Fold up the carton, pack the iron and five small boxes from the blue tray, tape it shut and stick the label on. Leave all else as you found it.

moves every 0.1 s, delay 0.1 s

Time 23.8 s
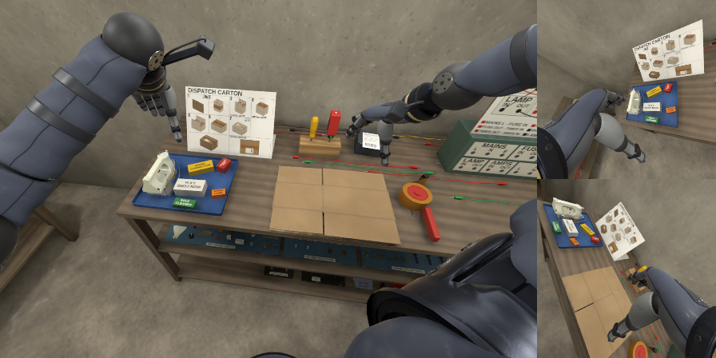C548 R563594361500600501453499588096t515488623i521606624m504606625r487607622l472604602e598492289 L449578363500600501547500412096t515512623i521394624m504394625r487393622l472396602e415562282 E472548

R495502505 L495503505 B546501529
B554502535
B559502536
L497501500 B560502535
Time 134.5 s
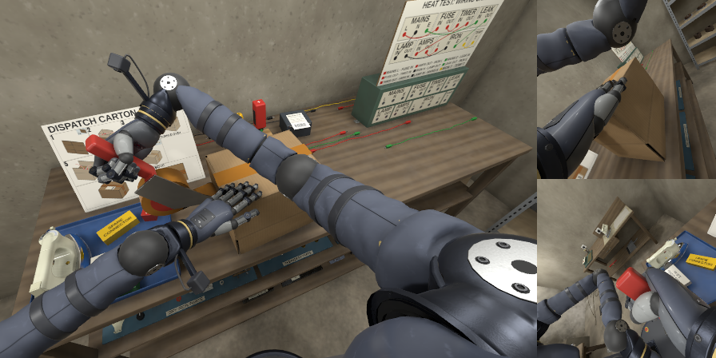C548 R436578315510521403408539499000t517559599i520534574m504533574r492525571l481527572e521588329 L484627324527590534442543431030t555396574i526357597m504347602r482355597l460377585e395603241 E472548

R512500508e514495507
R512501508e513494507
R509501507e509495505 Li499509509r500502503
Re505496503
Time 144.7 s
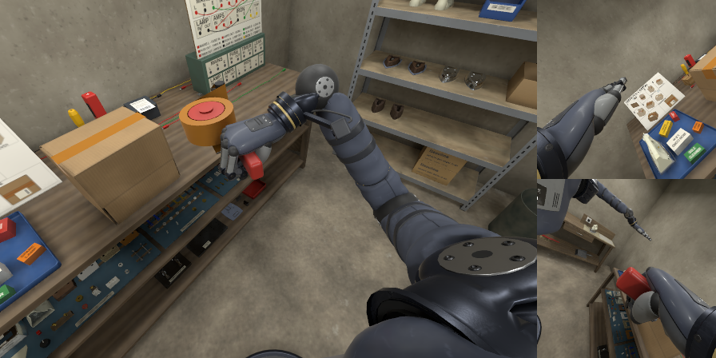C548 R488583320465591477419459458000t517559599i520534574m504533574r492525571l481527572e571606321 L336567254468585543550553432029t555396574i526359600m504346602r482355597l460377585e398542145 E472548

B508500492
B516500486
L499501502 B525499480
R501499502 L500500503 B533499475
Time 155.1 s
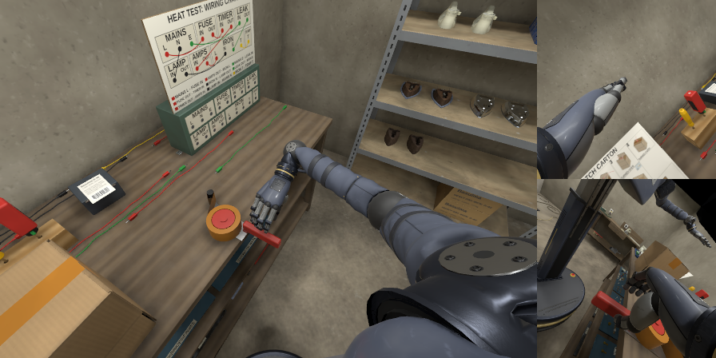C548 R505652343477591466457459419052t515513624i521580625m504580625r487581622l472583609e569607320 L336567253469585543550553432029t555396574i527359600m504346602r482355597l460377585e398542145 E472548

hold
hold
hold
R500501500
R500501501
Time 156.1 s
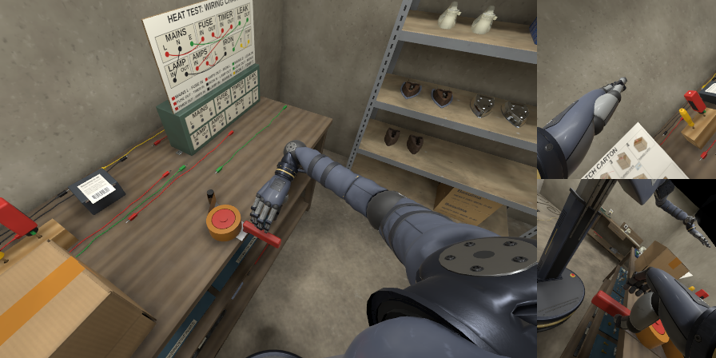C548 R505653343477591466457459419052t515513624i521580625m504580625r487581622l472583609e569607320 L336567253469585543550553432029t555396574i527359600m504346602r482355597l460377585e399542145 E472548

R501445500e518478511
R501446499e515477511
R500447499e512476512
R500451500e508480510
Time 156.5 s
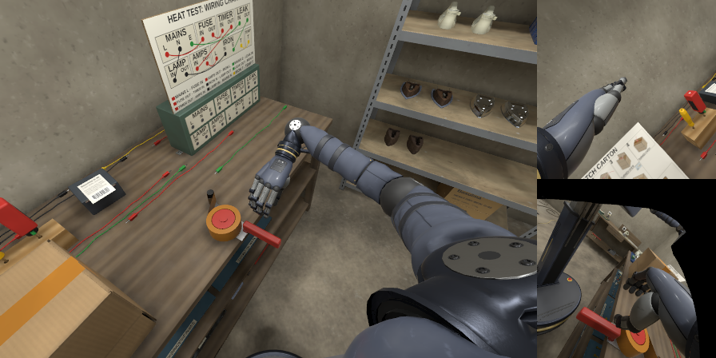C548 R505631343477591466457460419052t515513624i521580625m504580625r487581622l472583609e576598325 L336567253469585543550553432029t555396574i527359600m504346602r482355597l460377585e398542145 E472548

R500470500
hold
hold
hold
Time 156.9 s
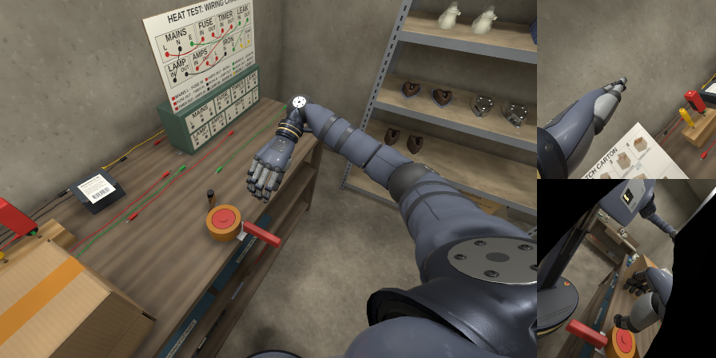C548 R505617343478591466457460419052t515513624i521580625m504580625r487581622l472583609e578593327 L336567253469585543550553432029t555396574i527359600m504346602r482355597l460377585e399542145 E472548

hold
B499500501
B495500509
B488500525
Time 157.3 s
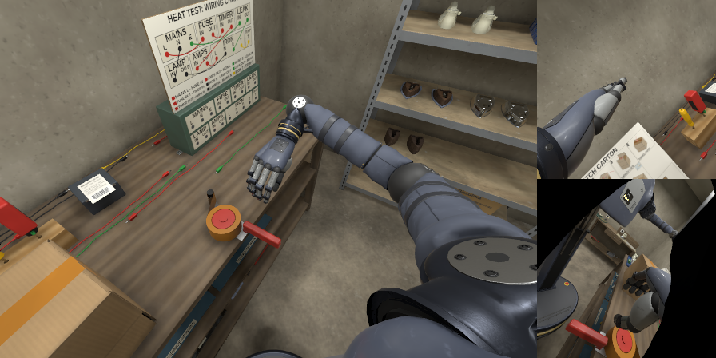C548 R505617343477591466457459419052t515513624i521580625m504580625r487581622l472583609e578593327 L336567253469585543550553432029t555396574i527359600m504346602r482355597l460377585e399542145 E472548

L500499496 B480499541
R500497496 B473499553
R500497496501499500500 B468498559
L502499497 B467498562
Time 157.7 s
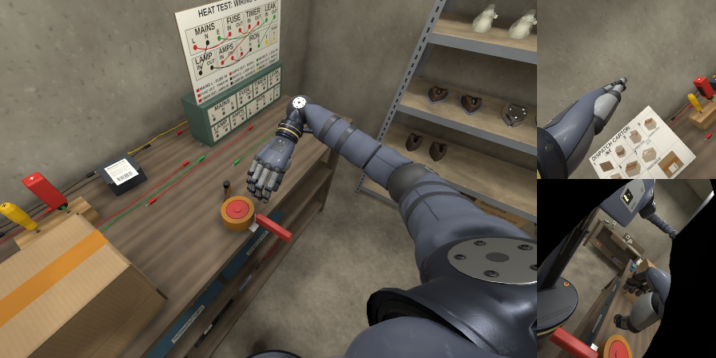C548 R505617343477591466457459419052t515513624i521580625m504580625r487581622l472583609e578593327 L336568253469585542550553431029t555396574i527359600m504346602r482355597l460377585e399542144 E472548

B469498560
R501501502 B473499551
B479499539
B487500525
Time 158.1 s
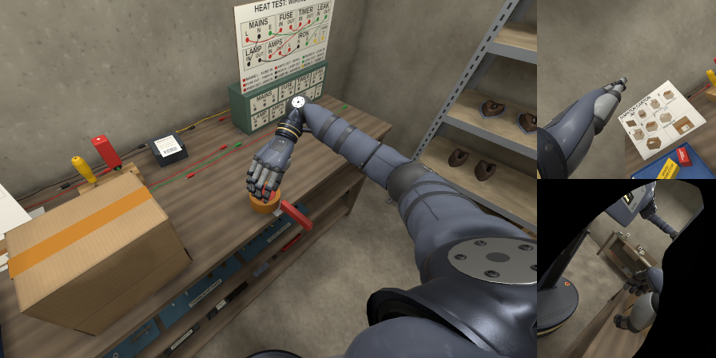C548 R505617343478591466458460419052t515513624i521580625m504580625r487581622l472583609e577593328 L336567253469585543550553432029t555396574i527359600m504346602r482355597l460377585e399542145 E472548

R500501502 L499500504
R501501503 L499501506
R501502503 L500501505
hold
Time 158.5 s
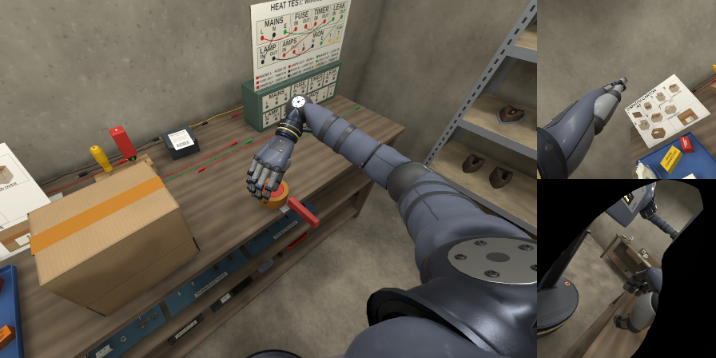C548 R505617343478591466458460419052t515513624i521580625m504580625r487581622l472583609e577593328 L336567254469585543550553432029t555396574i527359600m504346602r482355597l460377585e399542145 E472548

hold
hold
hold
hold
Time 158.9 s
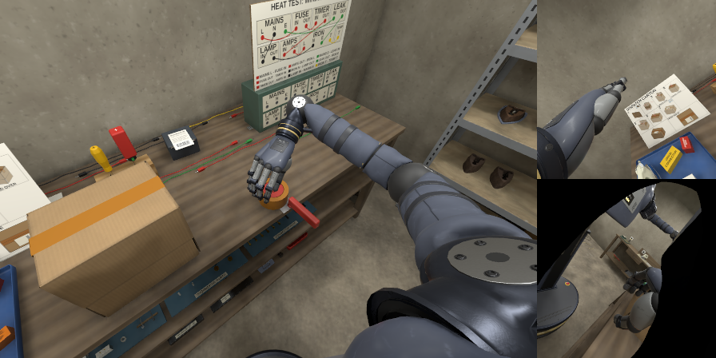C548 R505617343478591466458460419052t515513624i521580625m504580625r487581622l472583609e577593328 L336567254469585543550553432029t555396574i527359600m504346602r482355597l460377585e398542145 E472548

hold
L500500500
E504500
E523499
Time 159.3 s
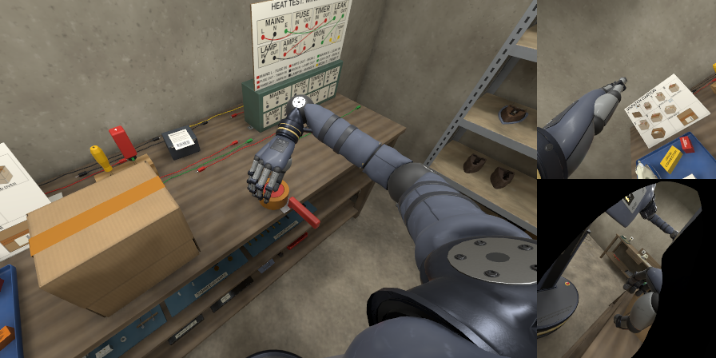C548 R505617343478591466458459419052t515513624i521580625m504580625r487581622l472583609e578593327 L336567253469585543550553432029t555396574i527359600m504346602r482355597l460377585e399542144 E472548

E553497
E586496
E611495
E621494
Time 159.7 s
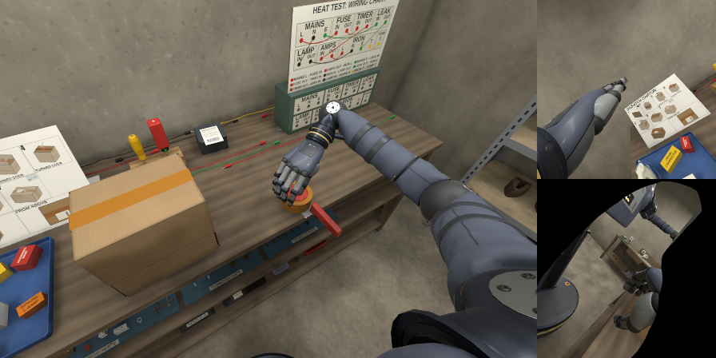C547 R526617341472591471444459428052t515513624i521580625m504580625r487581622l472583609e595593312 L343568284477585548536553423029t555396574i527359600m504346602r482355597l460377585e385542166 E483547

E613494
E589495
E555497
hold
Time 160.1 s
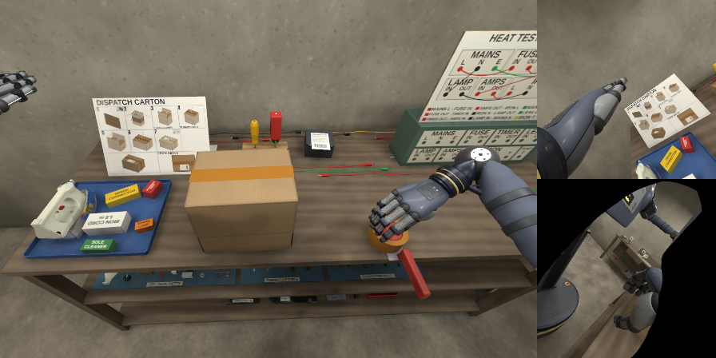C546 R577618316461591488416460463052t515513624i521580625m504580625r487581622l472583609e623594259 L389568354503585553496553415029t555396574i527359600m504346602r482355597l460377585e369543230 E511546

hold
hold
hold
hold
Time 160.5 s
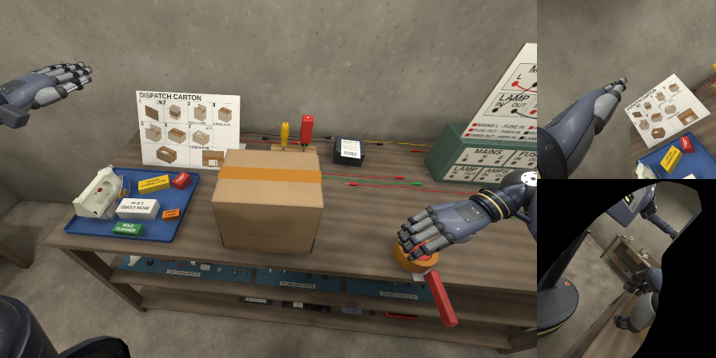C546 R584618309460591491413459471052t515513624i521580625m504580625r487581622l472583609e625594247 L401568364508585553488553416029t555396574i527358600m504346602r482355597l460377585e370543242 E516546

hold
Ri500501500
Rt516508501i501511500m500505501r500501500
Rt543530493i502529495m500523502r499511500l499504499
Rt553552477i504548484m500546496r498532497l495516495
Rt537567460i504549475m500560482r496551485l491527488
Rt504564455i503530481m500549476r496546480l490531481
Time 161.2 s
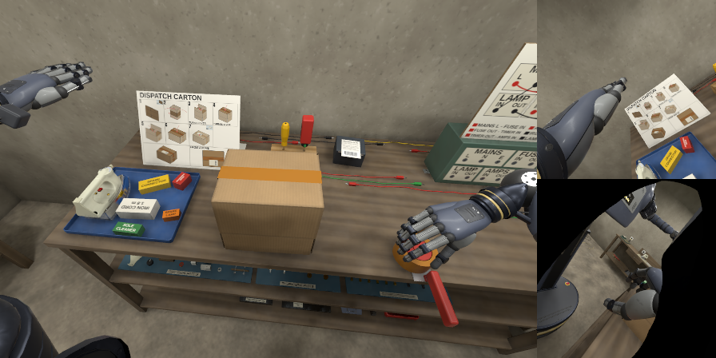C546 R584618309460591491413460471053t556538619i523609621m504604627r486594622l471588608e625594247 L401568364507585553488553416029t555396574i527358600m504346602r482355597l460377585e370543242 E516546

Rt484544468i502512489r498526484l493522484
Rt488519486i501504495m500509491r499510491l497512490
Rt492506498i501505495m500503496r500507494l498506494
Rt496502501r500506495l499503496
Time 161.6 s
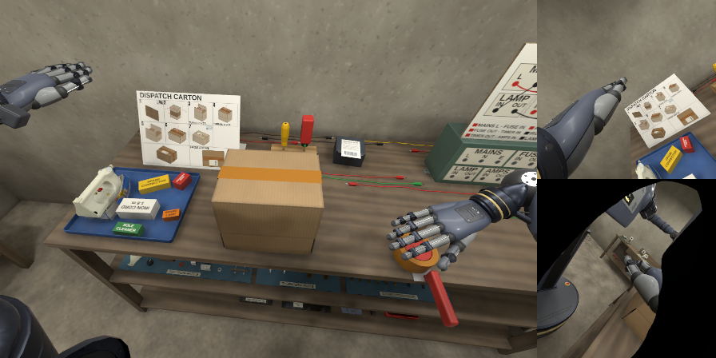C546 R584618309460591491413460471029t560602574i526640601m504652604r483639603l461620589e625594247 L401568364508585553488553416029t555396574i527358599m504346602r482355597l460377585e370543242 E516546

L501499500
L504499500500500499500
Rt499500500r500500499 L508499501499501498500e500497503
L512498503498501497500e500494506
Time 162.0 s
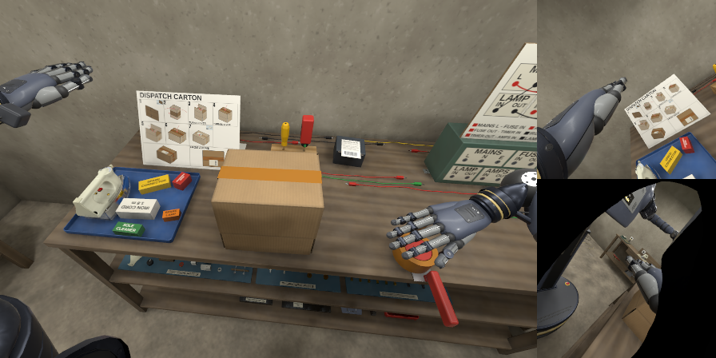C546 R584618309460591491413460471030t557603575i527644597m504653602r483645598l461621588e625594247 L402568364508585552488553416029t555396574i527358599m504346602r482355597l460377585e370542243 E516546

L515497504498501497500e500494508
Rt499501500 L519498504498502496500e501494512
Rt499501500 L523498504497502494500e501493513
L528498504496502493500e501493515
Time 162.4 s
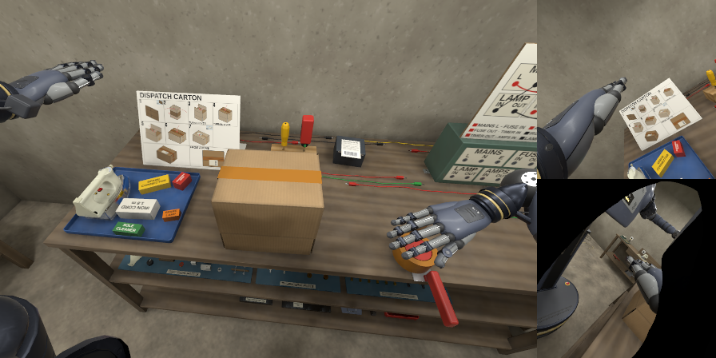C546 R584618309460591491413460471030t556603575i527644597m504653601r483645597l461621588e625594247 L408567365513586550489551415029t555396574i527358599m504346602r482355597l460377585e370540246 E516546

Rt501500500 L531499504495503492500e502494519
L534501504494503491500e502494520
L536502503494502489500e502496520
Rt499500500 L538503501493502488500e503497521
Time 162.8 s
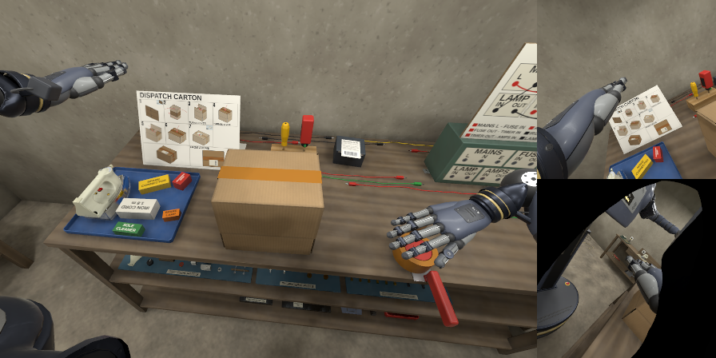C546 R584618309460591491413460471030t557603574i527644597m504653601r483645597l461621588e625594247 L422567367526587542492545411029t555396574i527358599m504346602r482355597l460377585e370537254 E516546

Rt498501500 L540504499492503487500e503500522
L541505498491502486500e503504523
Rt500501500 L540506496489501485500e503506522
Rt500500499 L539507494488501485500e503507521
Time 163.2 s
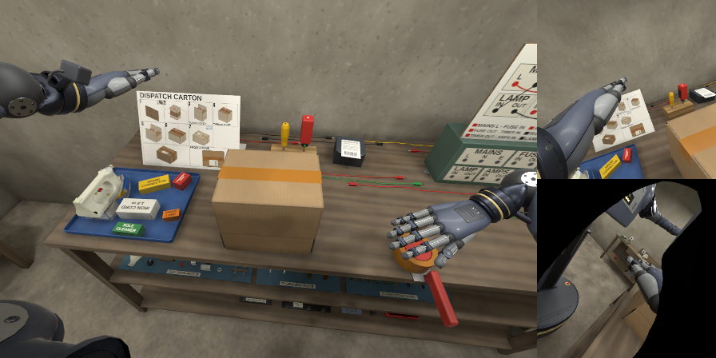C546 R584618309460591491413460471030t556604574i527644597m504653601r483645597l461621588e625594247 L441569366544585530497535406029t555396574i527358599m504346602r482355597l460377585e372538264 E516546

Rt501500500 L537506493488500484500e503509519
Rt499500500 L534506492487499483500i500498497e503513518
L530506491487498483500e502514514
L526505490486497483500e502516512
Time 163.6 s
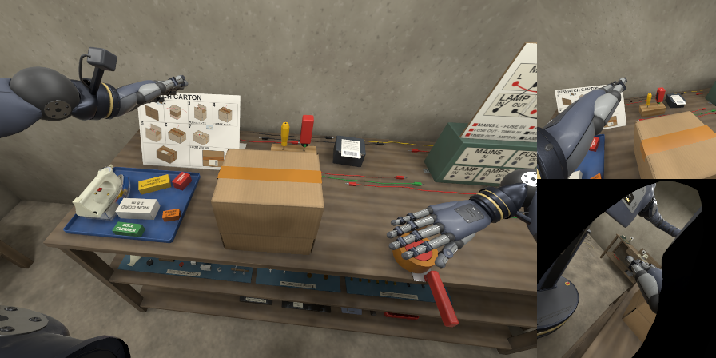C546 R584618309460591491413460471030t557603574i527644597m504653601r483645597l461621588e625594247 L458571363564576514503516401029t555396574i527358599m504346602r482355597l460377585e373542273 E516546

L522504490485496483500e501518509
L518504491485496483500e501517507
L514504491486495484500e500518503
Rt501500500 L509503492486494485500e499519499
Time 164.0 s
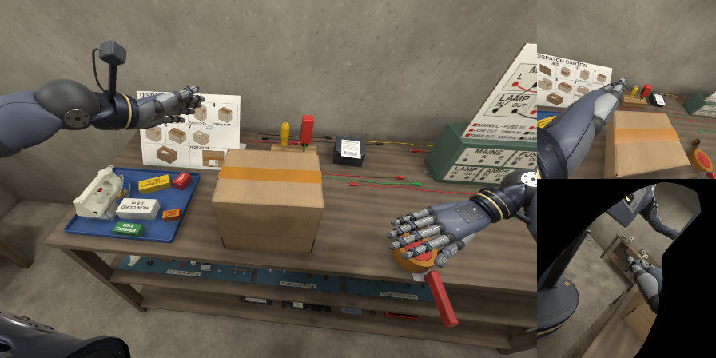C546 R584618309460591491413459471030t556604574i527644597m504653601r483645597l461621588e625594247 L469574358581558503510492401029t555396574i526359600m504346602r482355597l460377585e373550277 E516546

Rt501500500 L505502493486494486500e499520498
Rt499500500 L502501494487493487500e498515496
Rt499500500 L499503494487493488500e498513494
L497502495488493489500e498512493
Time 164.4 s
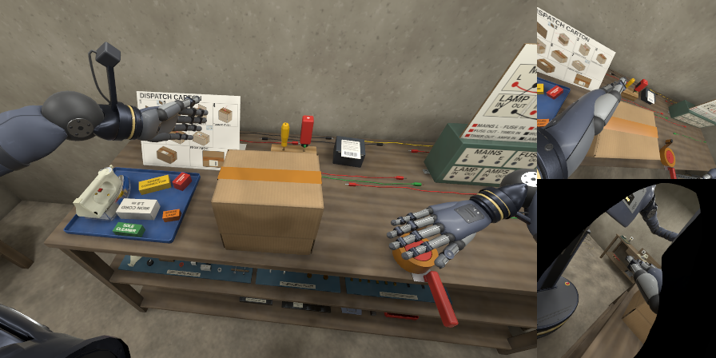C546 R584618309460591491413460471030t556604574i527644597m504653601r483645597l461621588e625594247 L472573355592540502516468406029t555396574i526359600m504346602r482355597l460377585e373558276 E516546

L496500496489493490500e498512492
L495502496490494491500e499511492
L494502497491494492500e498509491
L493502498492494494500e498505492
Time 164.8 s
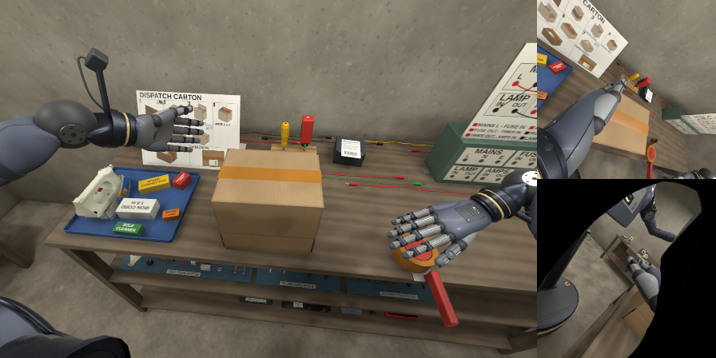C546 R584618309460591491413459471030t556604574i527644597m504653601r483645597l461621588e625594247 L470574353597524507519448417029t555396574i526359600m504346602r482355597l460377585e372564272 E516546

L494501498494495495500e498505492
L496500499495497496500e498504494
L497501499496498497500e499501497
L497501499498498498500
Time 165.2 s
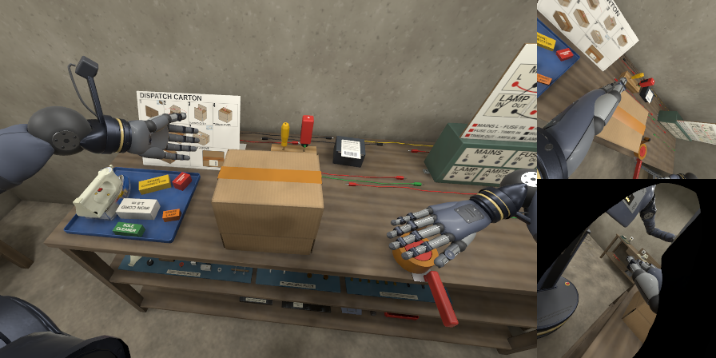C546 R584618309460591491413459471030t556604574i527644597m504653601r483645597l460621588e625594247 L468574352598518511520440423029t555396574i526359600m504346602r482355597l460377585e372565270 E516546

hold
hold
hold
L500522500
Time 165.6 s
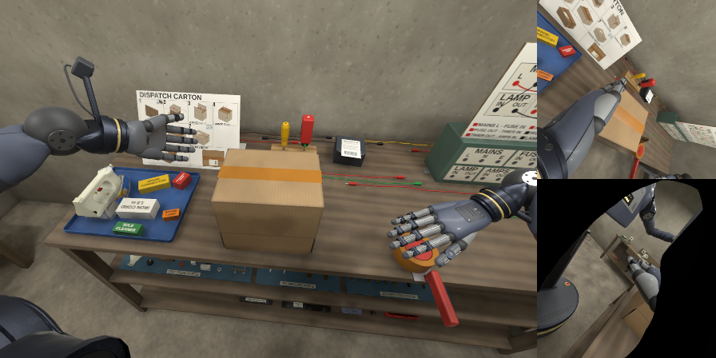C546 R584617309460591491413460471030t556604574i527644597m504653601r483645597l460621587e626594247 L467573352598516513520438424029t555396574i526359600m504346602r482355597l460377585e372566269 E516546

L500544500
L500552500e499499497
L500552500e500493503
Rl500502497 L500552500e501487510
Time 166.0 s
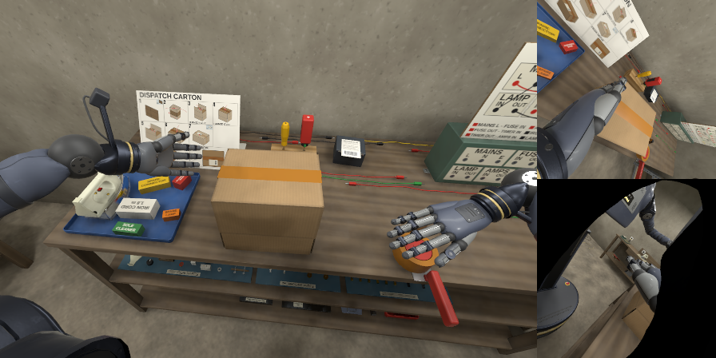C546 R584617309460591491413460471030t556604574i527644597m504653601r483645597l460621587e626594247 L467589352598516513520438424029t555396574i526359600m504346602r482355597l460377585e372566267 E516546

L500547500
L500529499
Rl499502498 L499509500
hold
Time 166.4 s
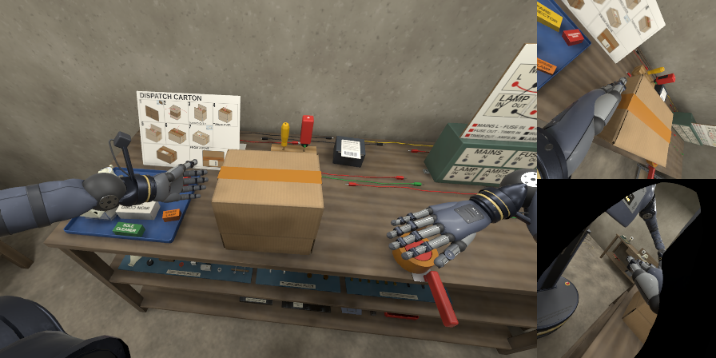C546 R584618309460591491413460471030t556604574i527644597m504653601r483645597l461621587e625594247 L468608352598516512520438424029t555396574i526359600m504346602r482355597l460377585e372560273 E516546

Rl499502497
Rl500502498
Rl500500499
Rl500499500
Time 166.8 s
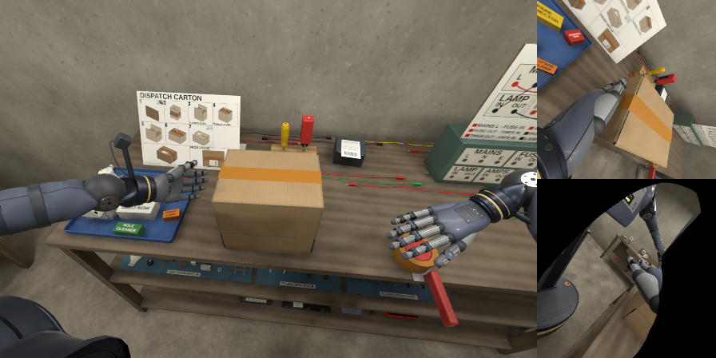C546 R584618309460591491413460471030t556604574i527644597m504653601r483645597l460624584e625594247 L467608352598516513520438424029t555396574i526359600m504346602r482355597l460377585e373560273 E516546

Rl500499501 Le500509496
Le499519491
Le500527488
Le502534486
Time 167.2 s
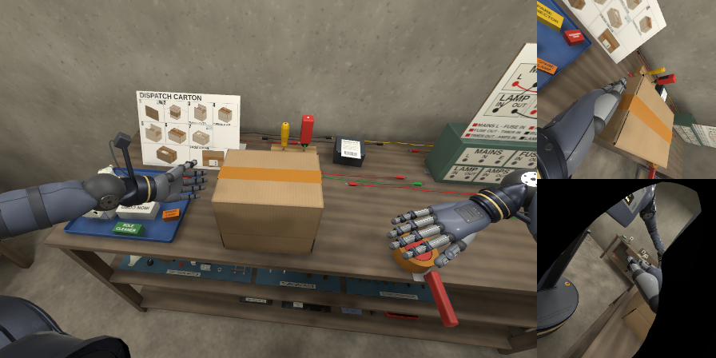C546 R584618309460591491413459471030t556604574i527644597m504653601r483645597l460623585e625594247 L467608352598516513520438424029t555396574i526359600m504346602r482355597l460377585e372564271 E516546

Le506540485
L501500500499500500500e509543485
Le513544486
Le516544487
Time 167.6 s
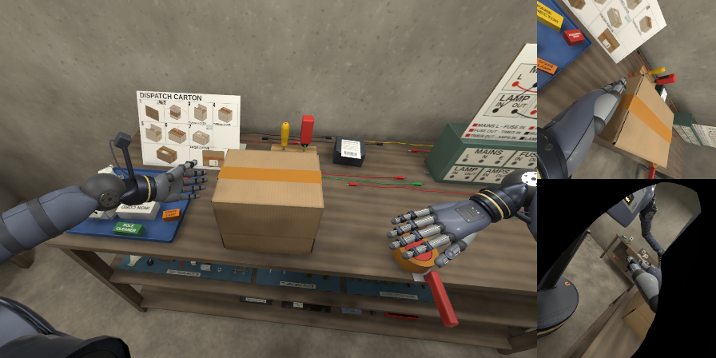C546 R584618309460591491413460471030t556604574i527644597m504653601r483645597l460623585e625594247 L467608352598516513520438425029t555396574i526359600m504346602r482355597l460377585e375581265 E516546

Le520543488
L500500500e523542489
Le526540491
Le529539493
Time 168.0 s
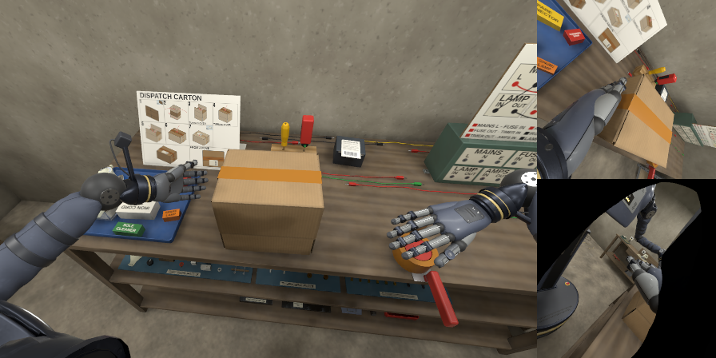C546 R584618309460591491413460471030t556604574i527644597m504653601r483645597l460623585e625594247 L467608352598517513520438425029t555396574i526358600m504346602r482355597l460377585e384600260 E516546

Le533537495
Le535535497
Le537532499
Le538528501
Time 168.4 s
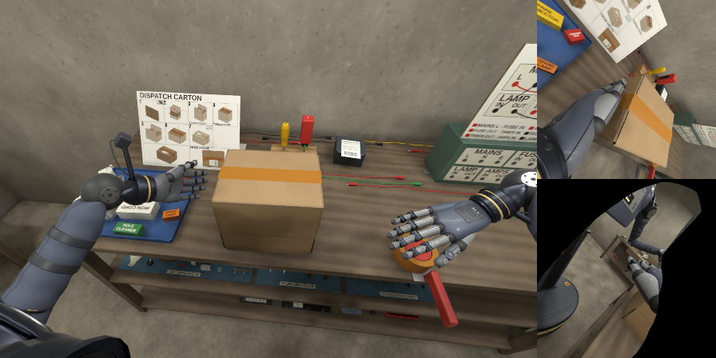C546 R584618309460591491413460471030t556604574i527644597m504653601r483645597l460623585e625594247 L467608352598517513520438425029t555396574i526358600m504346602r482355597l460377585e398617258 E516546

Le526517502
hold
hold
hold
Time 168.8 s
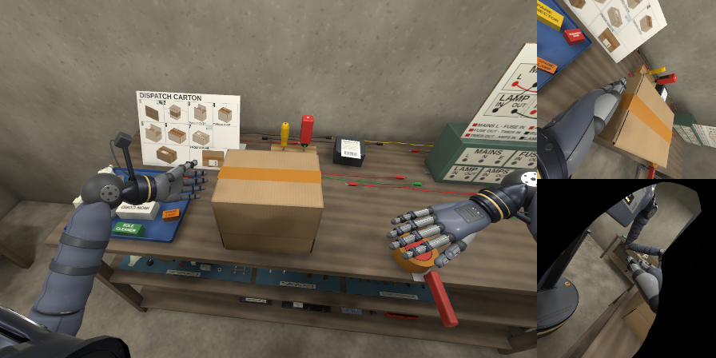C546 R584618309460591491413459471030t556604574i527644597m504653601r483645597l460623585e625594247 L467608352598517513521438425029t555396574i526358599m504346602r482355597l460377585e409624258 E516546

R495499505493506502500 L500500499
R490498510486512504500
R488498513484514505500
R488498513484514505500
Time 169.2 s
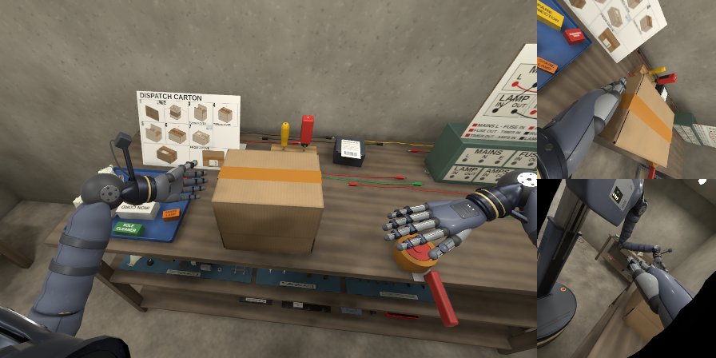C546 R581617312455588484412453488030t556604574i527644597m504653601r483645597l460623585e623595250 L467608352598517513521438425029t555396574i526358599m504346602r482355597l460377585e409624258 E516546

R489498511484515505500
R489498511484515504500
R489498511484514504500
R489499511484514505500
